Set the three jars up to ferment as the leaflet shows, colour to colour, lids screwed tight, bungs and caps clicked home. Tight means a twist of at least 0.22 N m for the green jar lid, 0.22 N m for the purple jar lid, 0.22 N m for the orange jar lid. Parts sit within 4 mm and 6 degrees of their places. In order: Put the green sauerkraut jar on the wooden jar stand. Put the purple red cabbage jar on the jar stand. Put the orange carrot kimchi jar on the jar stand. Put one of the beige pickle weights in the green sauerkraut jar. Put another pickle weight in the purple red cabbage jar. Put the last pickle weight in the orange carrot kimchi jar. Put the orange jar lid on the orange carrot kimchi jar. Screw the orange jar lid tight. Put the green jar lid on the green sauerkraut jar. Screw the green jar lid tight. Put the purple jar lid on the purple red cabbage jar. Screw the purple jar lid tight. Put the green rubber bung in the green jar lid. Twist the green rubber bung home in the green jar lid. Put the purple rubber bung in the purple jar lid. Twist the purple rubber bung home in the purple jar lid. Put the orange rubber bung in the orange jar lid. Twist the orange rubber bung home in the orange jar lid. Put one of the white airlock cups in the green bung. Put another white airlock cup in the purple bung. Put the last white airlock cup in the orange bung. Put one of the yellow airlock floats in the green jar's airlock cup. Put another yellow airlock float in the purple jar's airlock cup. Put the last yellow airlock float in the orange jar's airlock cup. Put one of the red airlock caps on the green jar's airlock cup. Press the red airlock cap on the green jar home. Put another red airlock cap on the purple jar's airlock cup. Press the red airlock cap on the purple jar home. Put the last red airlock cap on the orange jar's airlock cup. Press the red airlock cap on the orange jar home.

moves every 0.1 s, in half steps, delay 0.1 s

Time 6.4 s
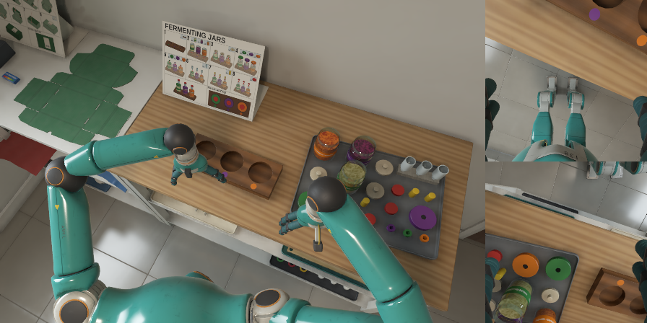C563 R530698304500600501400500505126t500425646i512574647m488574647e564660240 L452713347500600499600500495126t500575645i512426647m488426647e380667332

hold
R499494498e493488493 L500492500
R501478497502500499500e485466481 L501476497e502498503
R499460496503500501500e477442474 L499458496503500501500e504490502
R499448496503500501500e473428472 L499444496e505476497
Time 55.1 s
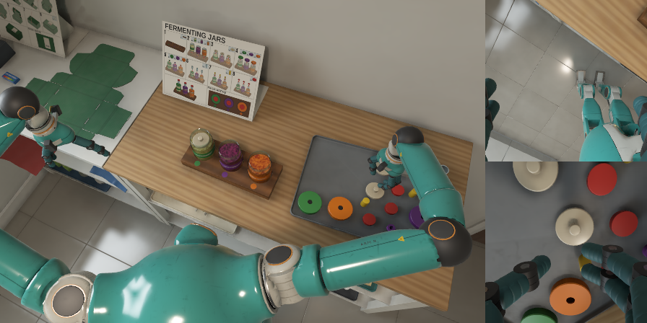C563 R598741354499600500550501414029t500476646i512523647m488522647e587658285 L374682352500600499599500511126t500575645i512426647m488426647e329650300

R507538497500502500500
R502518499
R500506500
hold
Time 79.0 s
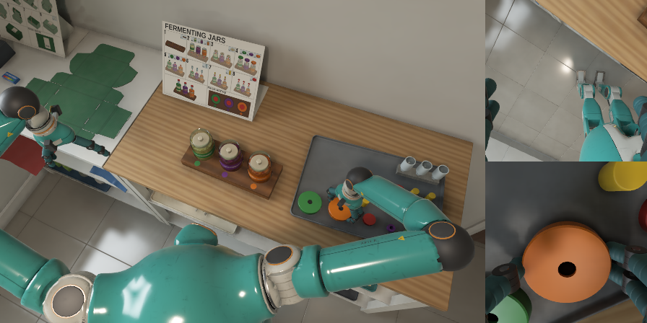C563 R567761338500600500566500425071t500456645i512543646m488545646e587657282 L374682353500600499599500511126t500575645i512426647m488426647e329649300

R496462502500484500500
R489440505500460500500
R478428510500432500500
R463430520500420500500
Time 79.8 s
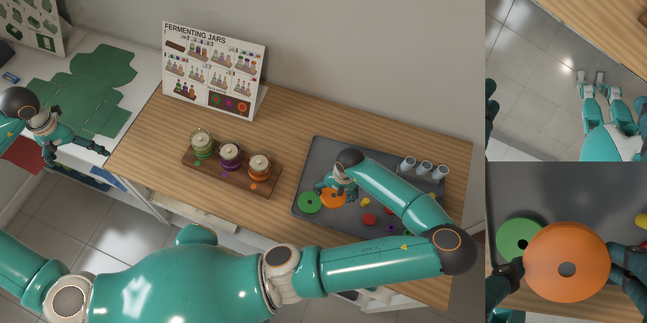C563 R554739345501600500600499498071t500455645i512543646m488545646e586656284 L374682353500600499599500511126t500575645i512426647m488426647e329650300

R428466536501418502500
R427466537500418500500
R427468537500418500500
R427468537498418501500e483528581
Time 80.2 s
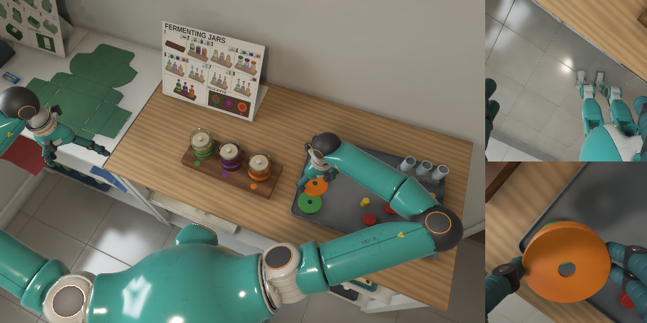C563 R538732353500600500583499555071t500455645i512543646m488545646e586664298 L374682352500600499599500511126t500575645i512426647m488426647e329649300

R427466537498418501500
R428466536500420500500
R428468536500420500500
R427468537500418500500
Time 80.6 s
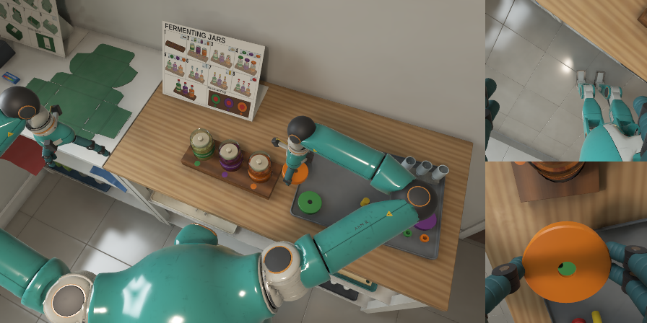C563 R523725361500600500537500593071t500456645i512543646m488545646e579669316 L374682353500600499599500511126t500575645i512426647m488426647e329650300

R427466537500418500500e450512577
R427466537501418502500e446504569
R428472536501420502500
R438496529500422500500
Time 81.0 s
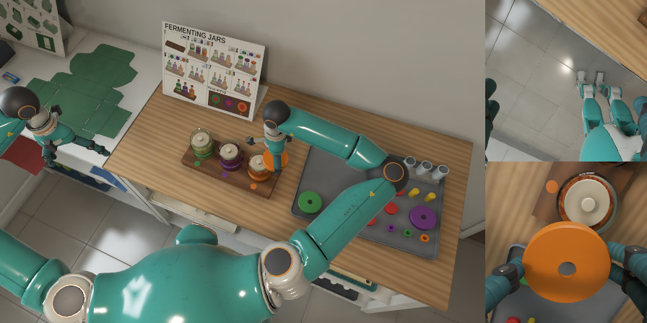C563 R507718368500600500477500597071t500456645i512543646m488545646e568671332 L374682353500600499599500511126t500575645i512426647m488426647e329650300

R453520522500432500500
R476534511500458500500
R493530503501484502500
R500518500
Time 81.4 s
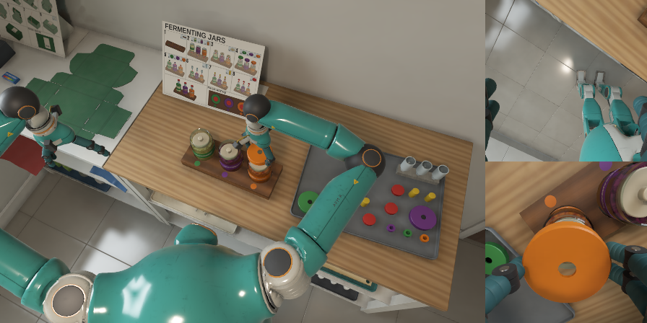C563 R499722372500600500441500580071t500456645i512543646m488545646e563675337 L374682353500600499599500511126t500575645i512426647m488426647e329650300

hold
hold
hold
R498512501
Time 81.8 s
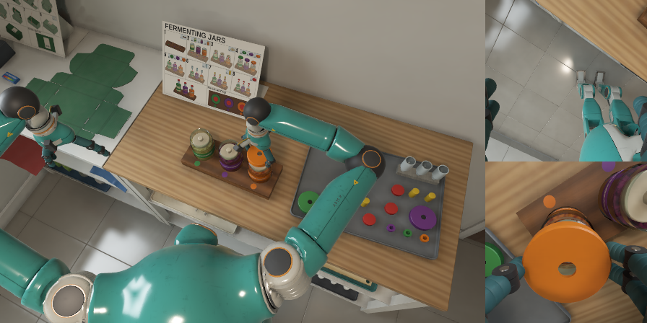C563 R499723372500600500440500580071t500456645i512543646m488545646e563676337 L374682353500600499599500511126t500575645i512426647m488426647e329650300

R498526501
R497534499
R500534500
R500528500
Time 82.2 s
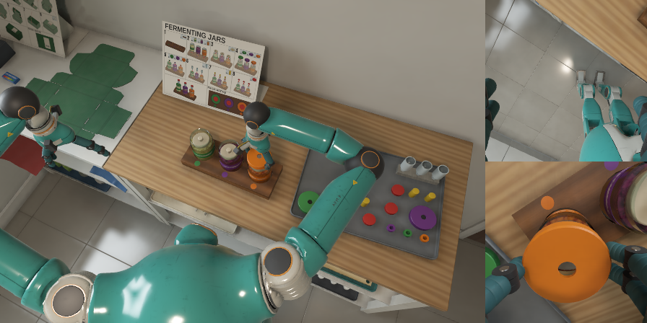C563 R498730373500600500441500580071t500456645i512543646m488545646e564679337 L374682353500600499599500511126t500575645i512426647m488426647e329650300

R500520500
R499510498
R500504500
hold
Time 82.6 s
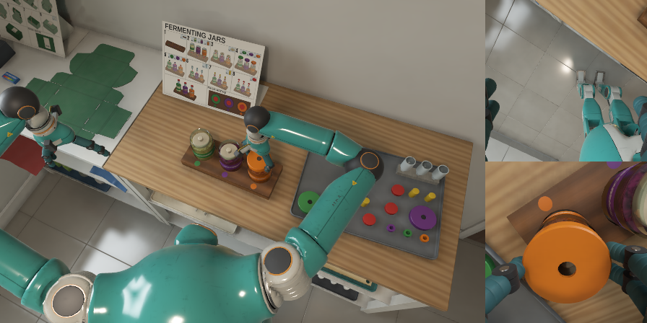C563 R498732373499600501441499580071t500455645i512543646m488545646e564680337 L374682352500600499599500511126t500575645i512426647m488426647e329650300

hold
R500504500499514498500
R500508500497538499500
R499510503497562499500
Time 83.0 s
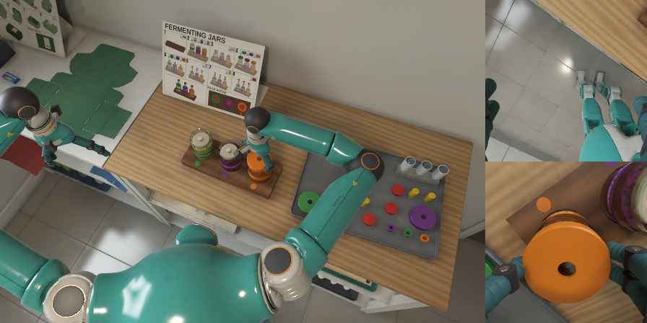C563 R498732372499600501451498587071t500455645i512543646m488544646e564680337 L374682352500600499599500511126t500575645i512426647m488426647e329650300

R499510503496580497500
R501510502496590497500
R501510502497592499500
R501510502497592499500
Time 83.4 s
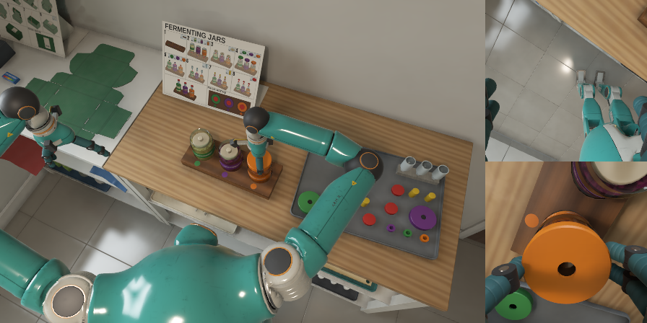C563 R498732373500600502510498599071t500455645i512543646m488544646e564680337 L374682352500600499599500511126t500575645i512426647m488426647e329650300

R501510502497592499500
R501512502498594501500
R501510502496594502500
R501510502496592502500
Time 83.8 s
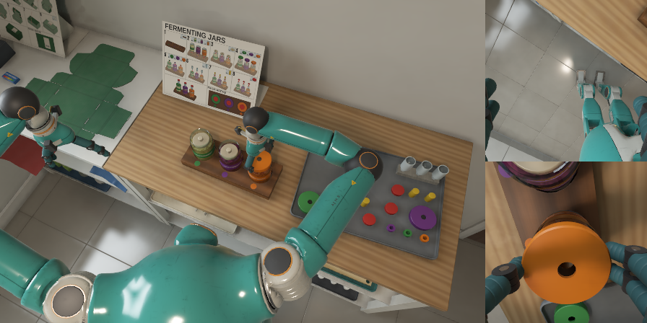C563 R498732373500600501570499571071t500455645i512543646m488544646e563680337 L374682352500600499599500511126t500575645i512426647m488426647e329650300

R501512502498592501500
R501512502498592501500
R501510502498594501500
R501510502499594503500
